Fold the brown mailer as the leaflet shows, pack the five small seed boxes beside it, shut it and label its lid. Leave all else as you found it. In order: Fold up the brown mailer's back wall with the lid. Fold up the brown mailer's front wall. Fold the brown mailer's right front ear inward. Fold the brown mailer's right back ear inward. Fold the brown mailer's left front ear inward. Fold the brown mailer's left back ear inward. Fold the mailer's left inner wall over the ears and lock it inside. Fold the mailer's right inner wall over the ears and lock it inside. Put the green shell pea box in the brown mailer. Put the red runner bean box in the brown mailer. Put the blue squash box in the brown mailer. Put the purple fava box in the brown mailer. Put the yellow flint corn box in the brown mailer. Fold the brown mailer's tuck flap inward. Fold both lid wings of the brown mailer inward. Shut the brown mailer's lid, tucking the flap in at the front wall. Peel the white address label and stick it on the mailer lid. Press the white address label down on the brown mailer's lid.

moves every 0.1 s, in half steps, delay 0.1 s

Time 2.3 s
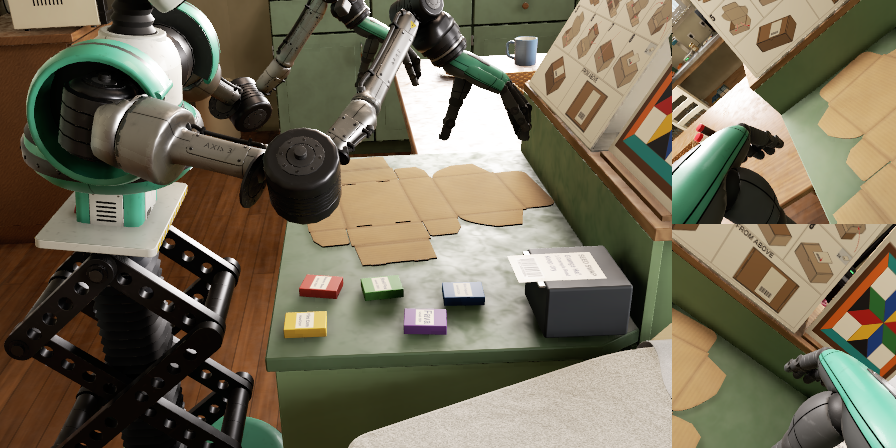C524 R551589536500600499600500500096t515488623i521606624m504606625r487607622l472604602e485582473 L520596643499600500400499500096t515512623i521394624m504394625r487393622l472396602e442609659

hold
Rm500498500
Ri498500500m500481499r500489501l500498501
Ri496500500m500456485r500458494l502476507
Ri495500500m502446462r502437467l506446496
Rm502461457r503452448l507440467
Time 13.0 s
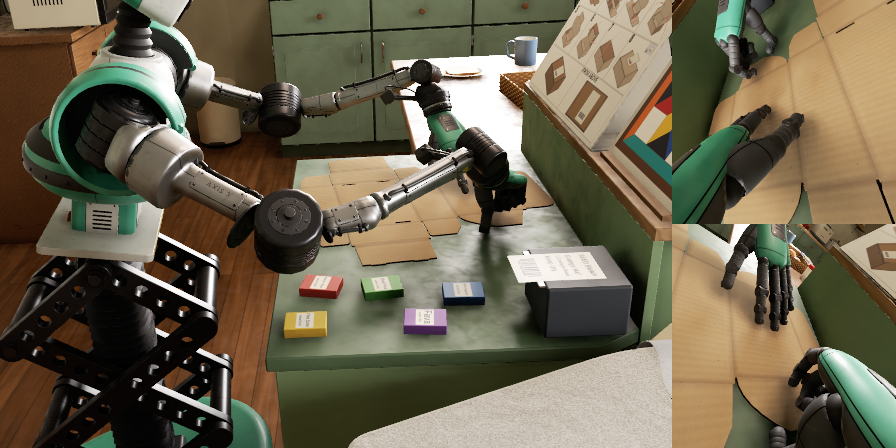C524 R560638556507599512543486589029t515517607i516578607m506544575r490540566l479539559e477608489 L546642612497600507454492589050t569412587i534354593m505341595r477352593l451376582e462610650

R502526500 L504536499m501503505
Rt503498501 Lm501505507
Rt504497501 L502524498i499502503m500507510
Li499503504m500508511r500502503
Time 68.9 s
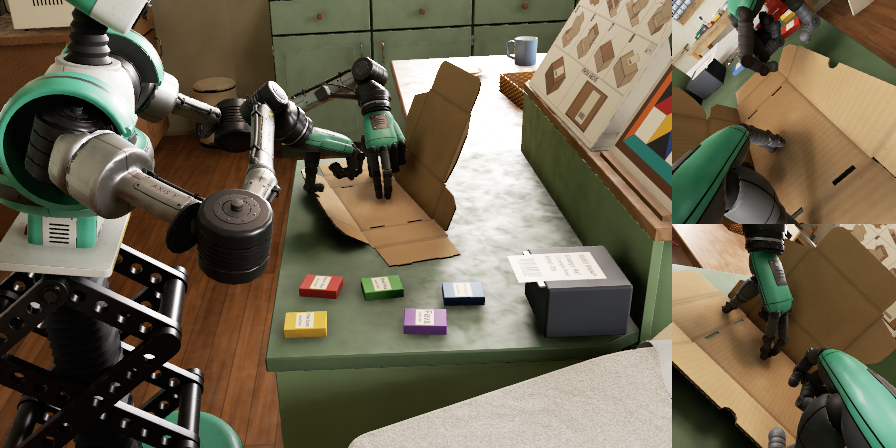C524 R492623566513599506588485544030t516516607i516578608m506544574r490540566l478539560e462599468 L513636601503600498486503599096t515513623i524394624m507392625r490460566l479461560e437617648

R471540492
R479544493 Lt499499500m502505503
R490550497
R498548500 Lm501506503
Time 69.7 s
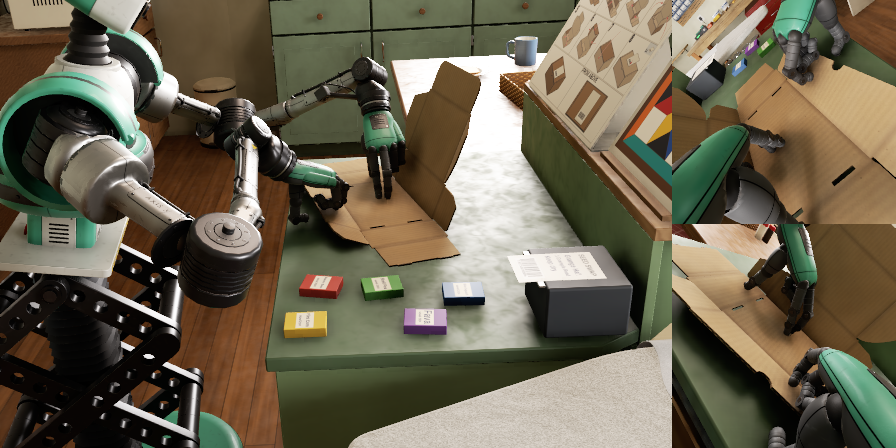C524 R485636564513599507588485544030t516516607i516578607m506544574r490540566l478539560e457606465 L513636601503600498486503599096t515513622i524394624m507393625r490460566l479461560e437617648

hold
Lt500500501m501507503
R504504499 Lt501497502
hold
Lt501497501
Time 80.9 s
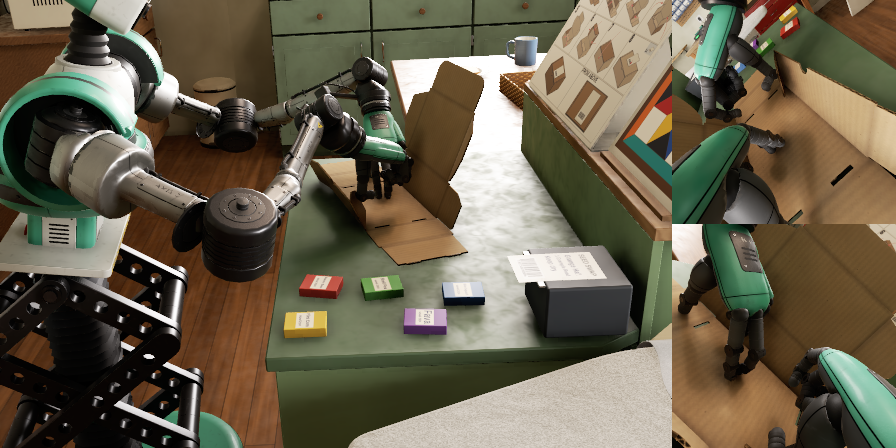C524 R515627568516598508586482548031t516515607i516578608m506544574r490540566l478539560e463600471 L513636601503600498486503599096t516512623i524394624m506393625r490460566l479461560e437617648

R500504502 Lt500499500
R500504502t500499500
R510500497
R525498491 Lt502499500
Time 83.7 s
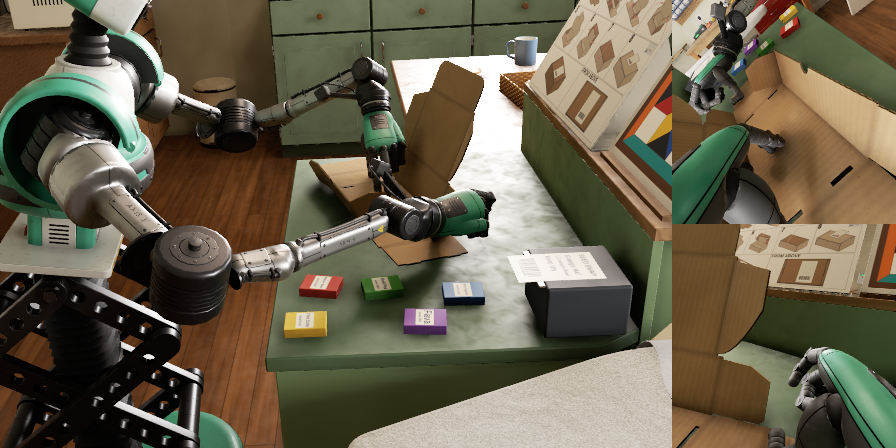C524 R546633544519573566590460519030t516516607i516578608m506544574r490540566l478539560e450605455 L512636601503600498486502599096t517509622i524394624m506393625r490460566l479461560e437617648

R504506502
Lt497499500m502505503
hold
hold
Lt497499500
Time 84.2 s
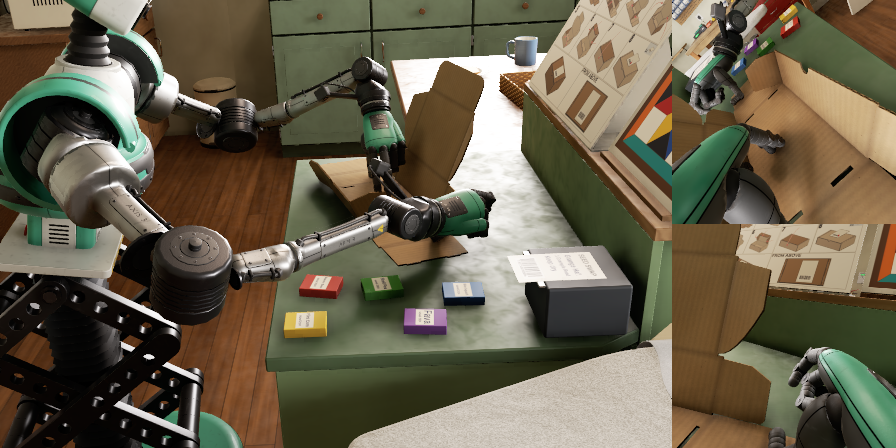C524 R546633544519573565590460519030t516516607i516578608m506544574r490540566l478539560e450606455 L512636601503600498486502599096t516509623i524394624m506394625r490460566l479461560e437617648

Rt499499499
hold
Lm503505504
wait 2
Lt500502501m502505503
Rt500499500 Lt500502500
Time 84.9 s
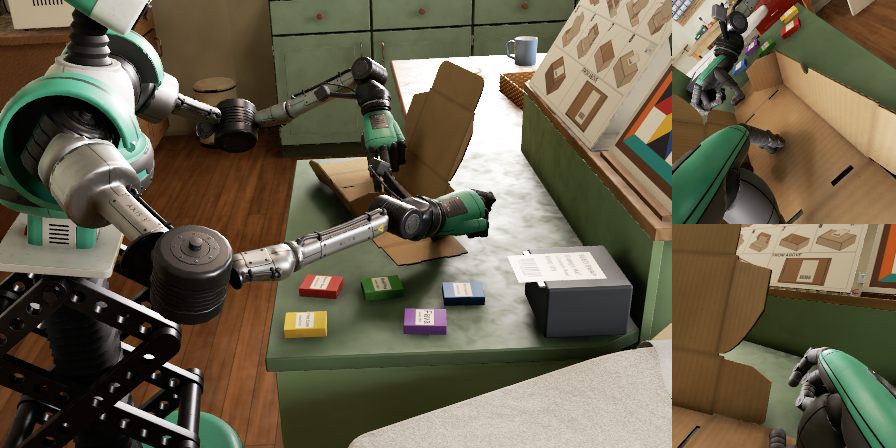C524 R546633544519573565590460519031t515516607i516578608m506544574r490540566l478539560e450606455 L513636601503600498486503599096t514508622i524394624m507394626r490460566l479461560e437618648

Lt501502500m502505502
Lt501500500
Lt501500500
Lt502499500
Lm502504502
hold
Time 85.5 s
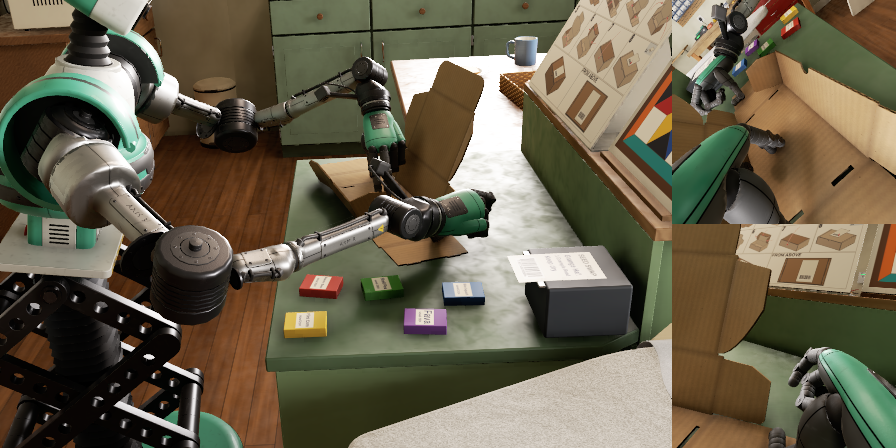C524 R546633544519573565590460519031t516515607i516578608m506544574r490540566l478539560e450606455 L513636601503600498486503599096t515510623i524394624m507394626r490460566l479461560e437618648

Lt502498500
hold
Lt502499500
hold
hold
Lm501505502
hold
Lt503499500
Rt500500499
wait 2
Lt502499501m502505503
Rt500499500
hold
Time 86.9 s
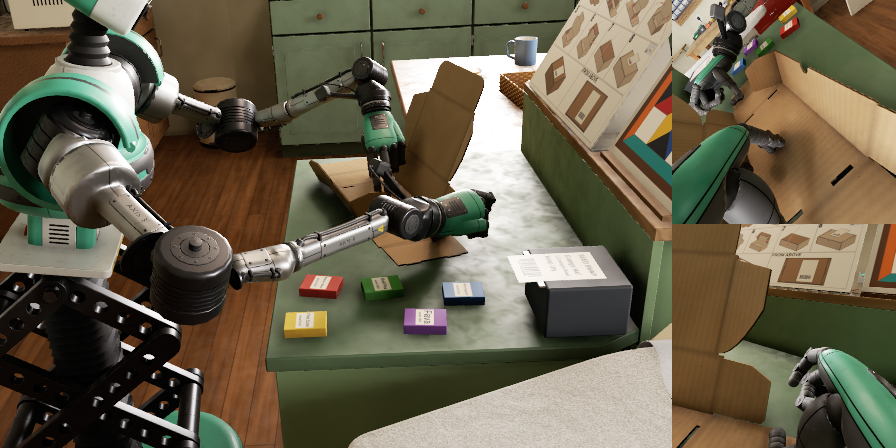C524 R546634544519573565590460519030t516516607i516578608m506544574r490540566l478539560e450606455 L513636601503600498486502599096t516510622i524394624m506393625r490460566l479461560e437617648

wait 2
Lt502499500
Lm502505504
hold
Rt499499500
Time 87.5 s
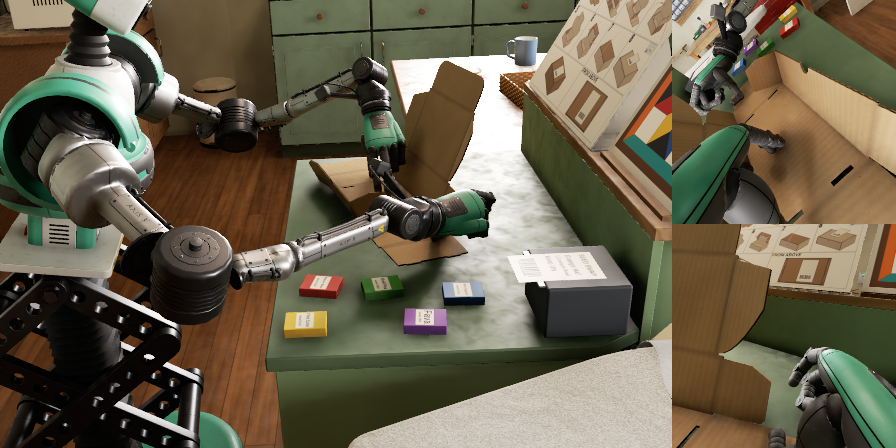C524 R546633544519573565590460519031t516516607i516578608m506544574r490540566l478539560e450606455 L513636601503600498486502599096t516509623i524394624m506394625r490460566l479461560e437617648

Lt501499500
hold
R500506514
R493508535 Lt500499500m501505502
R489510553
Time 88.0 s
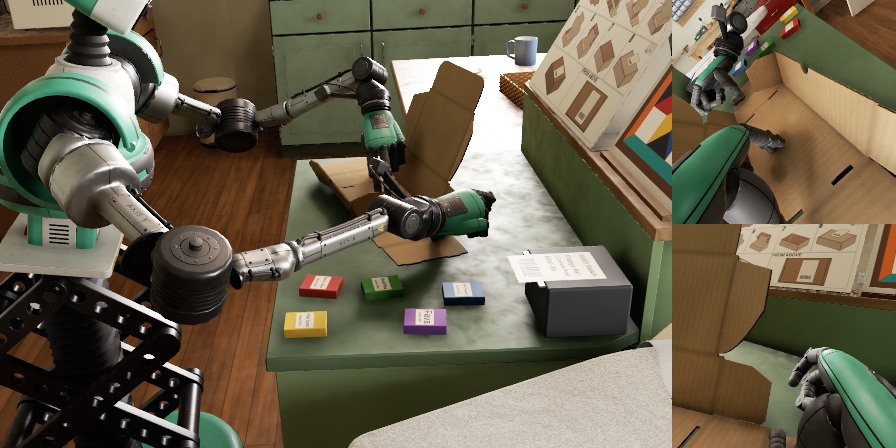C524 R546633545519573565590460519031t515515607i516578608m506544574r490540566l478539560e450606455 L513636601503600498486503599096t517509623i524394624m506394626r490460566l479461560e437617648

R488510559
R483508538500500500500t501500500
R469504506498498500500 Lm502504502
R454502496492498497500 Lt499499500
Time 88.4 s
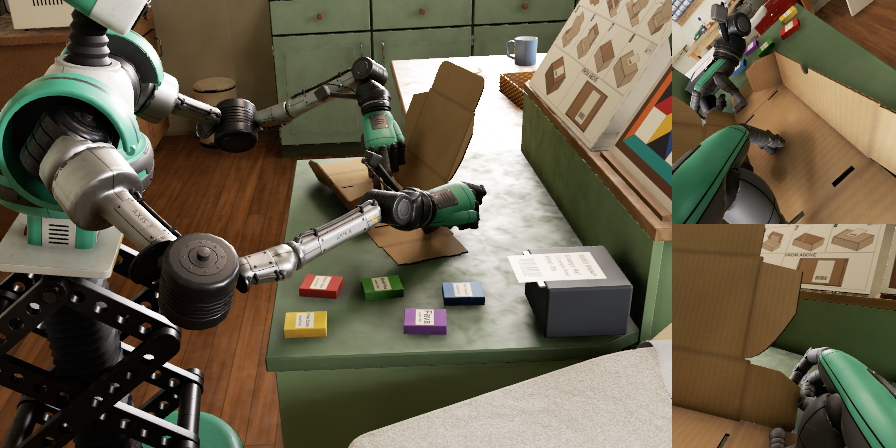C524 R543633553519574565590460519031t515516607i516578608m506544572r490540566l478539560e451610459 L513636601503600498486503599096t517509622i524394624m506396625r490460566l479461560e437617648

R446500495489500495500m500499502 Lm501501502
R445500503485500494500e473500476
R446500509482498496500m500499501
R451500522480498495500 Lm502502503
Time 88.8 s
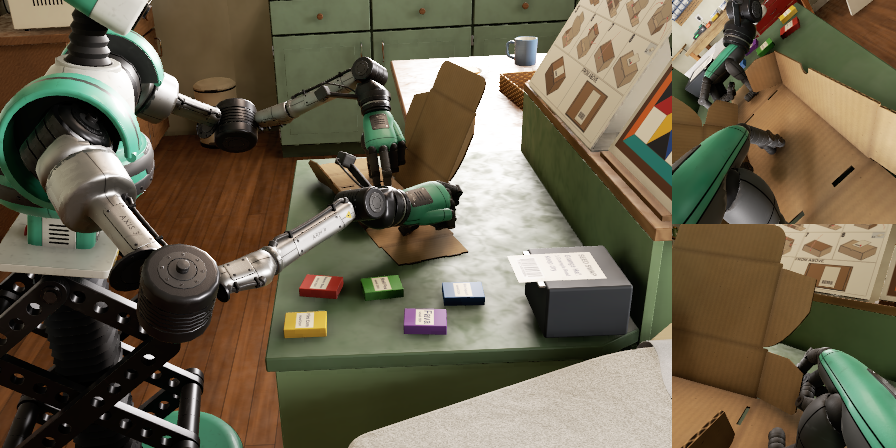C524 R533633551521578559589459522031t516515607i516579608m506543574r490540566l478539560e445611454 L512636601503600498486502599096t516508623i524394624m506395625r490460566l479461560e437617648

R457500535480498495500i500499500
R470500547482500496500m500501499 Lm502501503
R483502554484500496500
R499504556488500496500
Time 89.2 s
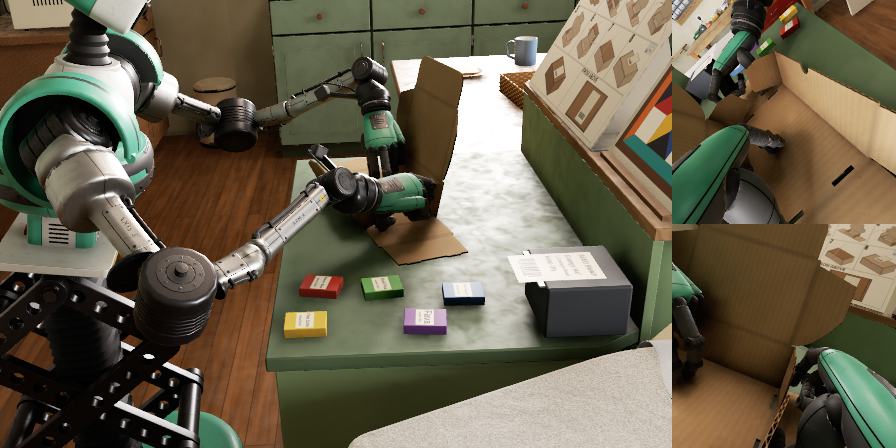C524 R523633557524584549587459528031t516515607i516579608m506543575r490540566l478539560e445613455 L512636601503600498486502599096t516507623i524394624m506394625r490460566l479461560e437617648

R511508558i500499500
R516508544i500499500 Lm501501502
R513506522
R509504505
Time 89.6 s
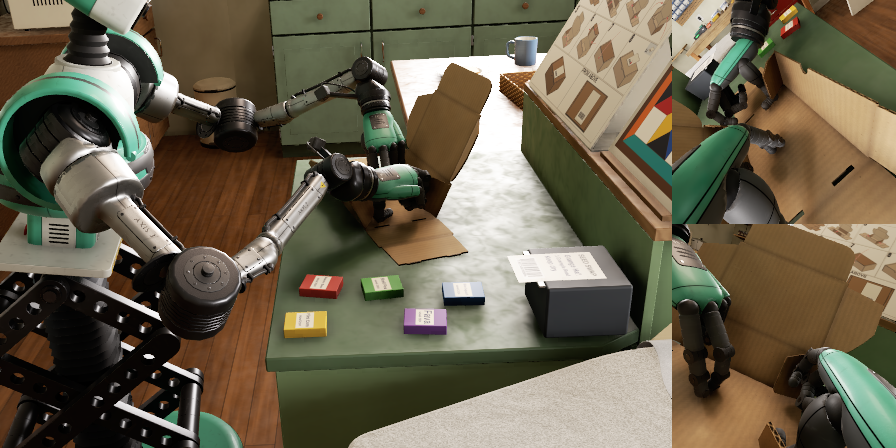C524 R524634567525586544586459530031t516515607i516578608m506544574r490540566l478539560e450617464 L512636601503600498486502599096t516507623i524394624m507394625r490460566l479461560e437617648

R506504503 Lt499501500
R507504505t500501500
hold
R508504503 Lm501500502
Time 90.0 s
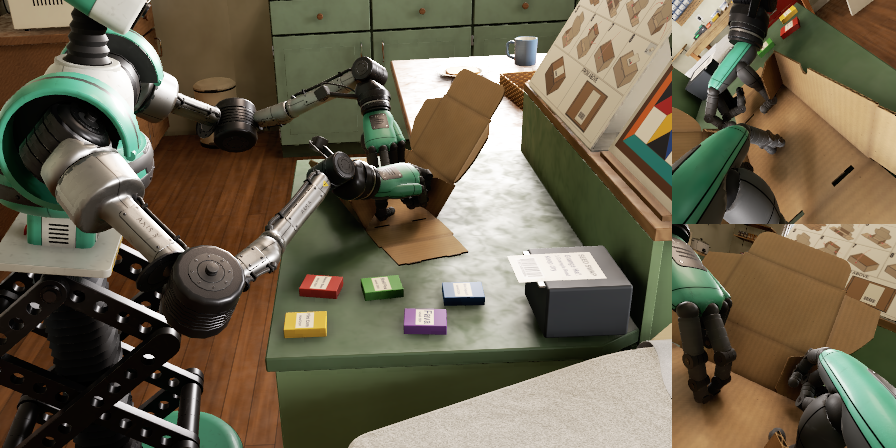C524 R525634568526586544586459529030t516515607i516578608m506544574r490540566l478539560e451618465 L512636601503600498486502599096t516507623i524394624m506394625r490460566l479461560e437617648

R508504503
hold
R505504505i500501500
R507506505t501500500
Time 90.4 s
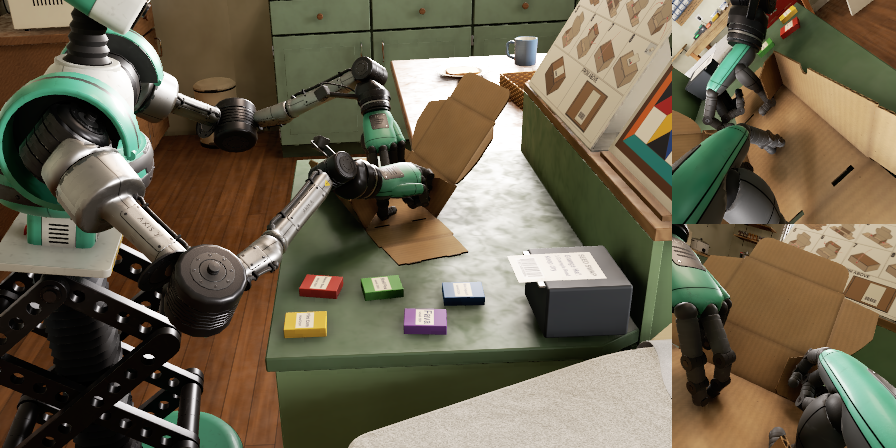C524 R525634569526586544586459529030t516516607i516577608m506544574r490540566l478539560e451618466 L512636601503600498486502599096t516507623i524394624m506394625r490460566l479461560e437617648

Ri500501499
R508504503
R507504505t500499500 Lm502499502
R502504496
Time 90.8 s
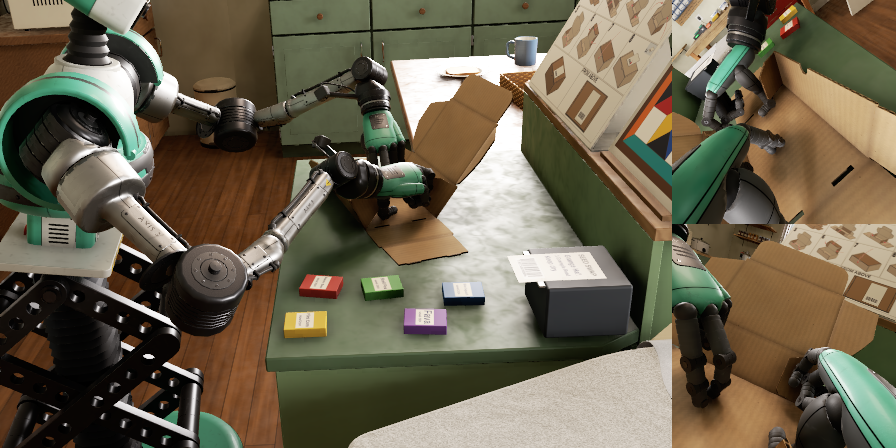C524 R526634569525586544586459530030t516516607i516578607m506544574r490540566l478539560e451618467 L512636601503600498486502599096t516507623i524394624m506394625r490460566l479461560e437617648

R492502483i500501501
R485500472
R486498468
R492498467t500499499
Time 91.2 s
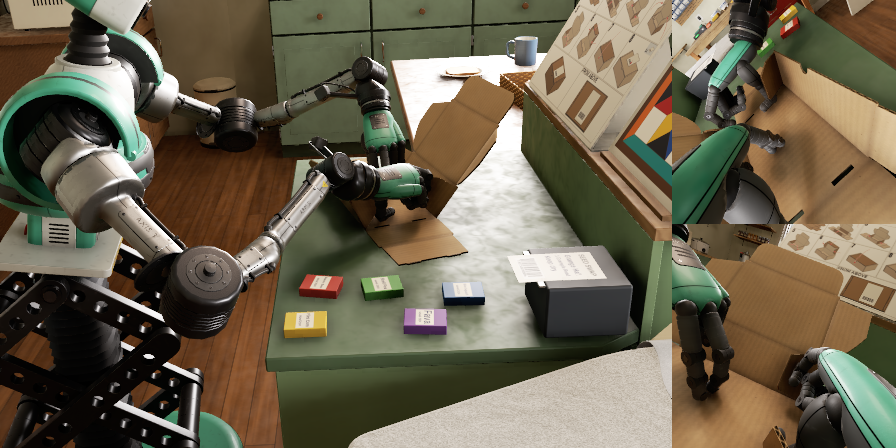C524 R524634566526586544586459529031t516516607i516579607m506544574r490540566l478539560e449617464 L512636601503600498486502599096t516507623i524394624m507394625r490460566l479461560e437617648

R498498466502498502500i500499500 Lm501499502
R505502464506498503500e484478466
R511502463510500503500
R511498459510500503500t500499500
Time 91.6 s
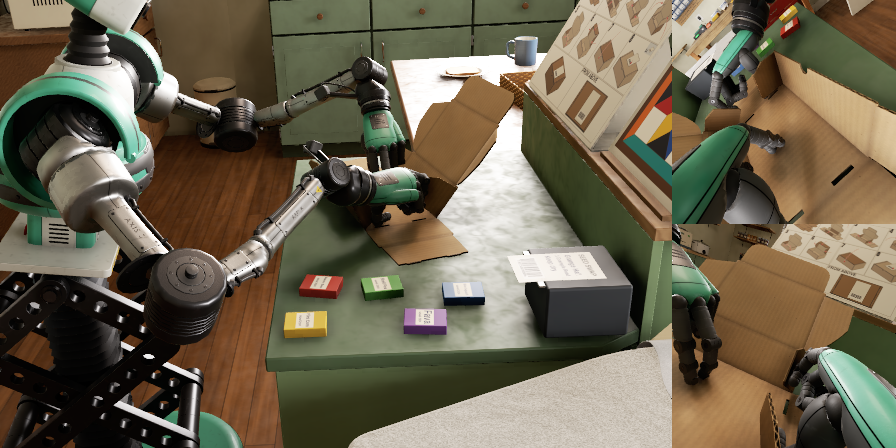C524 R522633559525585546586459529031t516516607i516579608m506544574r490540566l478539560e446614457 L512636601503600498486502599096t516507623i524394624m506394625r490460566l479461560e437617648

R512492455t500499500
R506476450t500501500
R499458447t500501500
R491444444 Lm501499501
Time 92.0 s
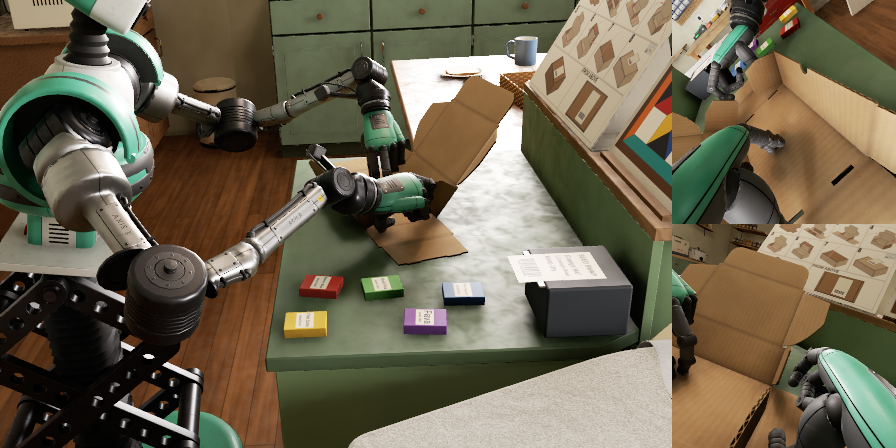C524 R523630550524583550587459528031t516515607i516578608m506544574r490540566l478539560e442609450 L512636601503600498486502599096t516507623i524394624m506394625r490460566l479461560e437617648

R487438446500500502500
R491452461
R498480482
hold
